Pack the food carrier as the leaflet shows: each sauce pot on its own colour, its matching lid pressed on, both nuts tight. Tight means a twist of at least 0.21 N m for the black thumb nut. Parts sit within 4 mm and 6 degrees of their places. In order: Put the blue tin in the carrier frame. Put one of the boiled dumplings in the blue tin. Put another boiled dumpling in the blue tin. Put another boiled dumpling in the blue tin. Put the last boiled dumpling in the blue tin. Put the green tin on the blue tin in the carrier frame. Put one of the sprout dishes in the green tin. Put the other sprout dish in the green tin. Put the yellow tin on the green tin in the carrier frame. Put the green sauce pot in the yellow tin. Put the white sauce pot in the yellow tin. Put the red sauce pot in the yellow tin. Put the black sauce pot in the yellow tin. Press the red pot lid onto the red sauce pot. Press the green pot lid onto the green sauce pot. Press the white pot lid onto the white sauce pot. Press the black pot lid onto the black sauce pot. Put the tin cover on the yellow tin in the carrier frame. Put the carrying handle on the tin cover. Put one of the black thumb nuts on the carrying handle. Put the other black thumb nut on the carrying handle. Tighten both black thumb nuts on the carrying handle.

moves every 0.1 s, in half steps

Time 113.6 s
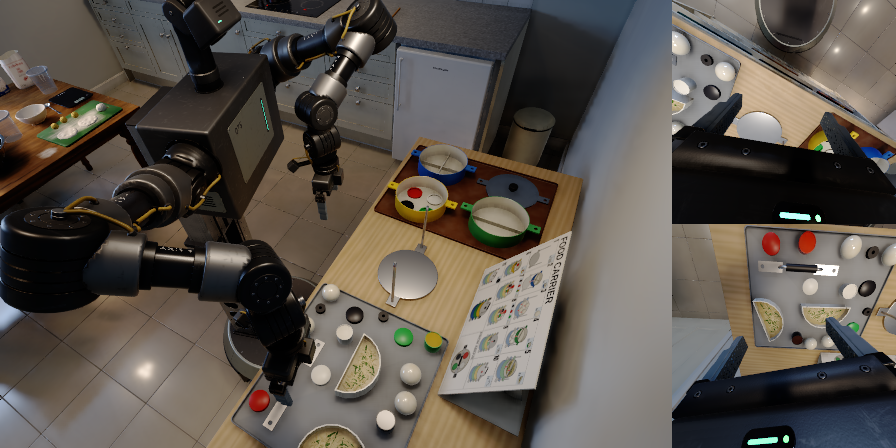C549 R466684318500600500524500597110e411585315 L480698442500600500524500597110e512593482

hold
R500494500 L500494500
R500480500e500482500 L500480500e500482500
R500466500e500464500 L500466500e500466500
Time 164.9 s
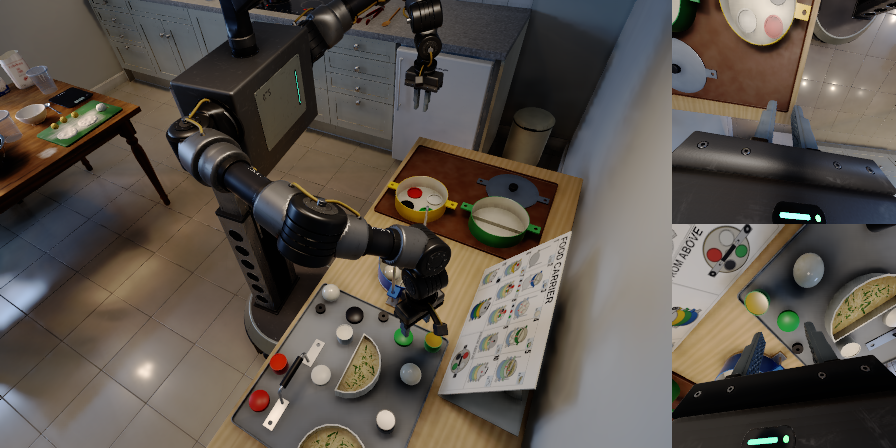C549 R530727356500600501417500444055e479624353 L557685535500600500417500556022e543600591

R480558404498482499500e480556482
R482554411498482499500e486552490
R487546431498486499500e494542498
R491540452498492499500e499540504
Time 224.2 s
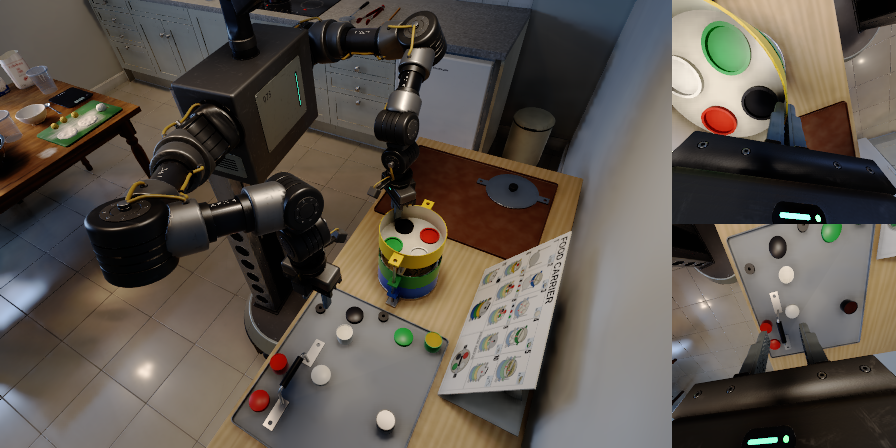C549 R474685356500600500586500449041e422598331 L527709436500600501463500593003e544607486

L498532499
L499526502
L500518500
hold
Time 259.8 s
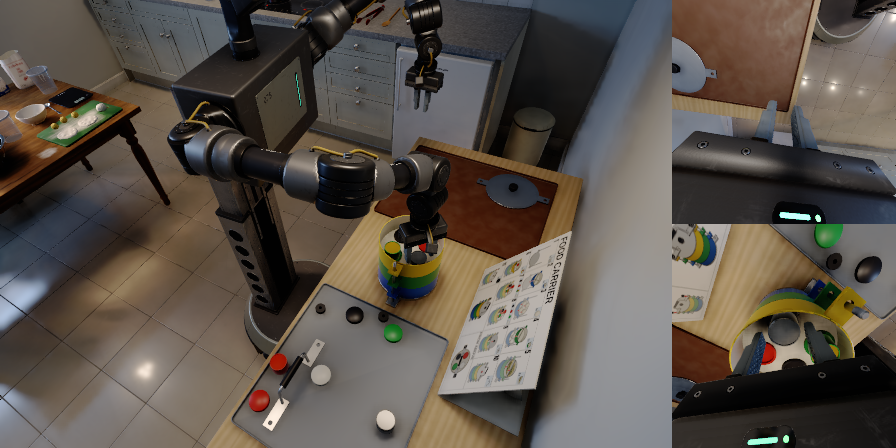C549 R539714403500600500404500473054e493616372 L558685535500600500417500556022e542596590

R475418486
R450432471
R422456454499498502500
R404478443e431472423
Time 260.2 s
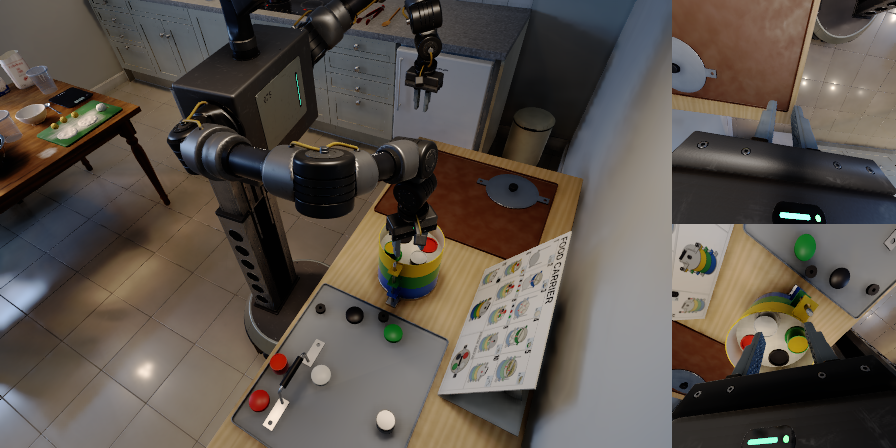C549 R528700397500600499404500472054e485607364 L558685535500600500417500556022e542596590

R395496438e422484419
R391506437502498501500e417496421
R393520439502496501500
R396528442
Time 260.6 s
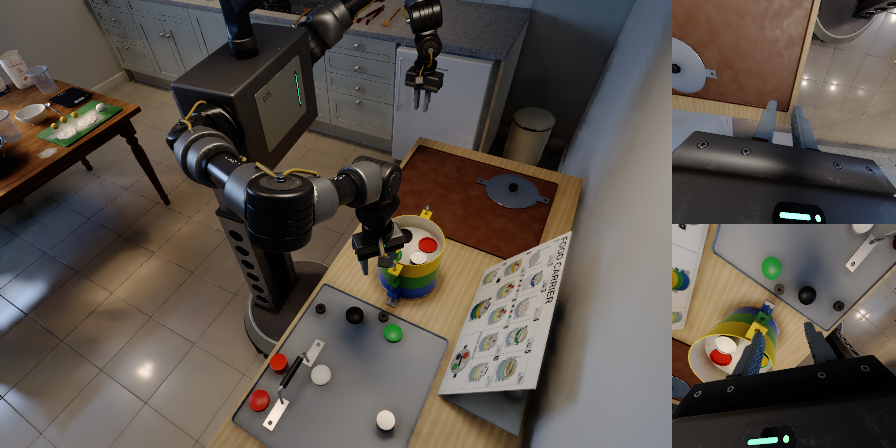C549 R507701384501600500405501470054e469605348 L558685535500600500417500556022e542595590

R396538442499496502500
R400542441
R400544441
R400546443500498500500e402530452
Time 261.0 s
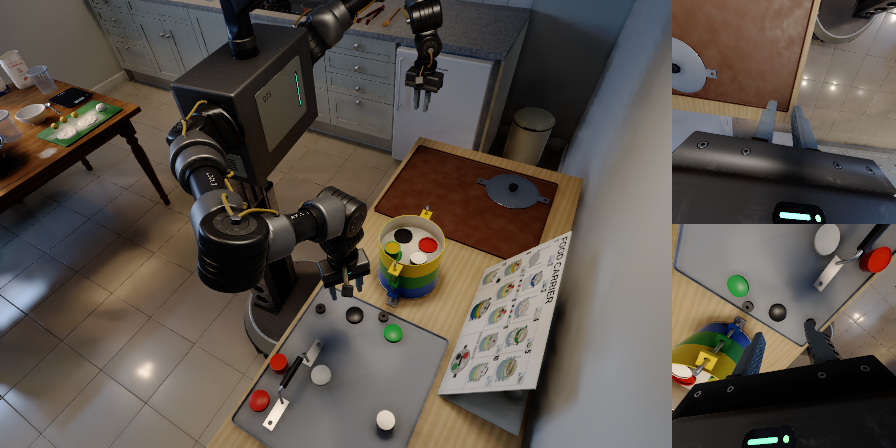C549 R487710373500600500405500469054e451612336 L558685535500600500417500556022e542595590

R400544443
R402542444500498500500
R402544444499498502500e382550469
R400544443499496502500e375554478
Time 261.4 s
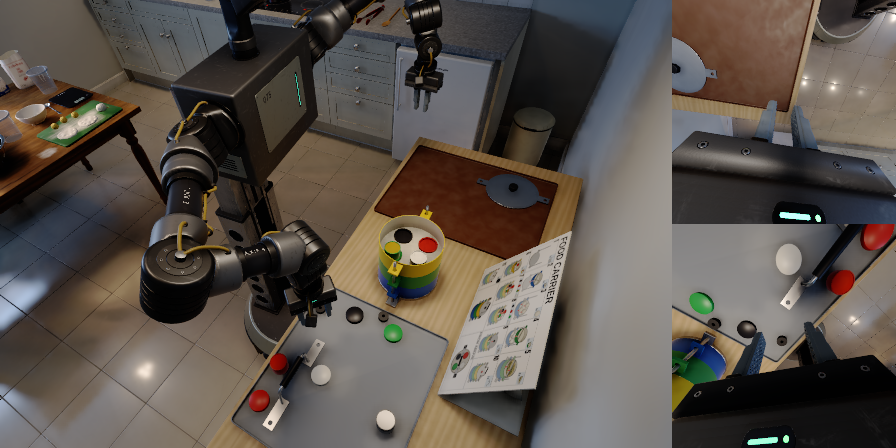C549 R467719362500600500406500467054e429619328 L558685535500600500417500556022e542596590

R400544441e373544485
R404544445500498500500e371536498
R409552448e382536505
R418558453498498499500
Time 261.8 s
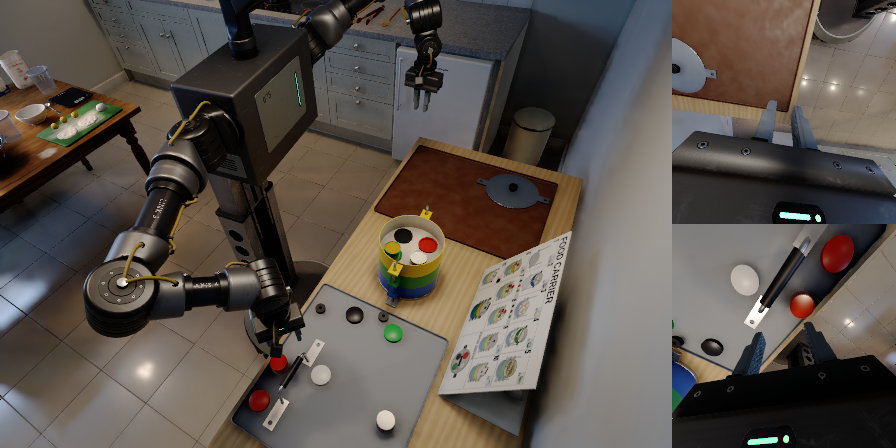C549 R451727352500600501406500466054e404628327 L557685535500600500417500556022e542596590

R445558467
R470556483
R490542493
R499524498
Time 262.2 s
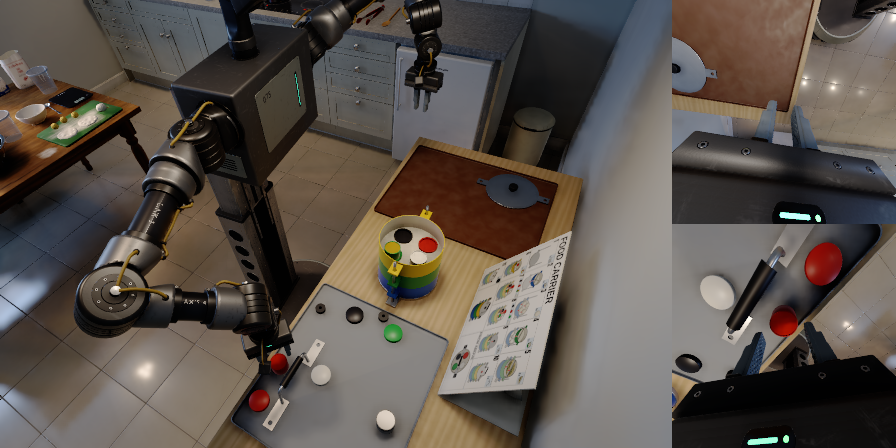C549 R443738347500600500406500465054e397632328 L558685535500600500417500556022e542595590

R500510500
hold
hold
hold
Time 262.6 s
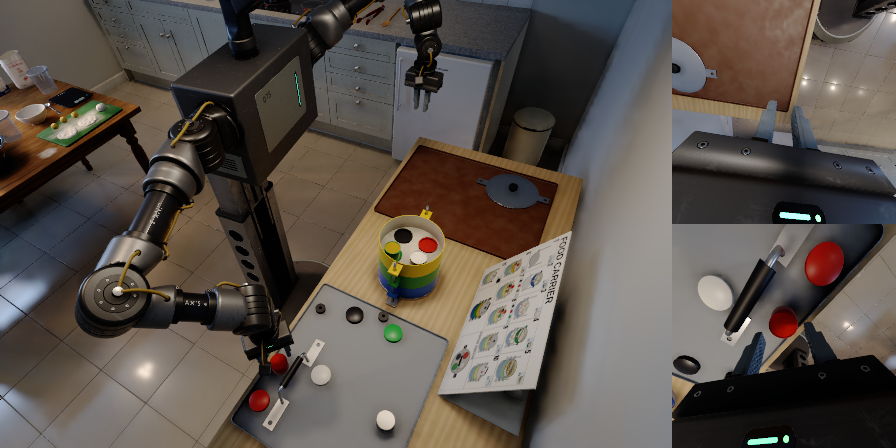C549 R442739347500600500406500465054e398632328 L557685535500600500417500556022e542595590

R502500501
hold
hold
R502500501
hold
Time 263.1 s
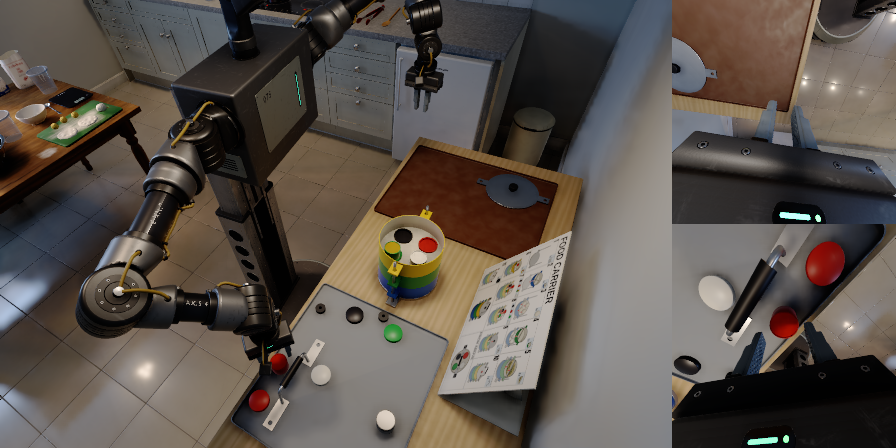C549 R443739347500600500406500465054e398632328 L558685535500600500417500556022e542595590

hold
hold
R500512500
R500524500
R500538500
